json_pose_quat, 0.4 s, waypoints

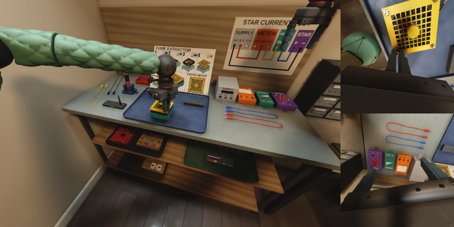R 672 -586 1146, 0 0 -100, 0 100 0, 110. L 659 -49 880, 0 0 -100, 62 -78 0, 7. Camera 146 -14 1260, 78 -8 -62, -11 -99 0
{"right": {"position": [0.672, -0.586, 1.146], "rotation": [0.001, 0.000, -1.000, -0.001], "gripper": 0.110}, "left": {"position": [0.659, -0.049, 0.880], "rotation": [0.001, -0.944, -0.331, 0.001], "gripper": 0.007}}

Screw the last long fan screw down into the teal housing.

{"left": {"position": [0.660, -0.048, 0.879], "rotation": [0.002, -0.993, 0.116, 0.001], "gripper": 0.000}}
